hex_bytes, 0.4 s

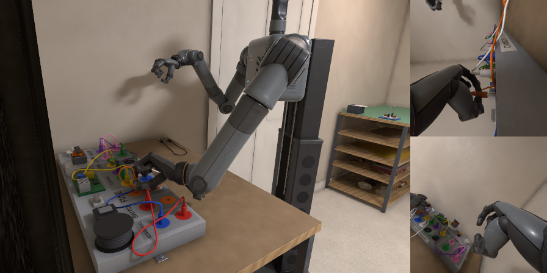R -200 73 1124, -32 83 -45, -52 -55 -65, 9, tips 17 29 108, 26 64 109, 6 44 75, -13 40 67. L -197 325 646, -89 36 -28, 43 46 -78, 1, tips 16 -33 108, 25 -55 109, 6 -45 63, -14 -43 56. Base. Camera 408, 1 28 96, 100 -4 0

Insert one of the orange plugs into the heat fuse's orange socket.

800800800800800800E7A80080080080080080080080080080080080087983F82D7499277D4FFF8007E67EB8008187E780080080E800800800800800800
